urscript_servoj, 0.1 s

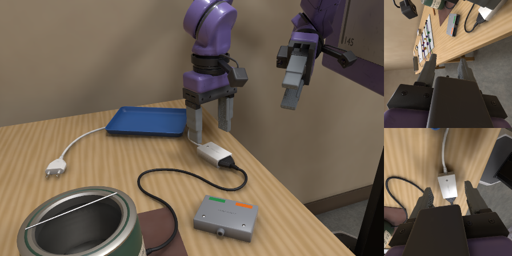R joints 119 2 57 87 103 75 -72, 469 46 61, 0 0 -100, -87 -49 0, 66. L joints 140 -15 65 122 -25 -126 125, 322 74 137, 51 73 -45, -22 -40 -89, 46. Torso joints 662. Camera 579 595 344, -12 -89 -45, -99 15 -3
servoj([2.0689, 0.0334, 0.9937, 1.5196, 1.7963, 1.3104, -1.2607]) # right
rq_move(76) # right
servoj([2.4412, -0.2577, 1.1291, 2.1251, -0.4356, -2.1909, 2.1847]) # left
rq_move(130) # left
set_torso([0.662])

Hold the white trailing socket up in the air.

servoj([2.0366, 0.0313, 0.9754, 1.5135, 1.7824, 1.2802, -1.2429]) # right
servoj([2.4401, -0.2569, 1.1277, 2.1245, -0.4372, -2.1907, 2.1837]) # left
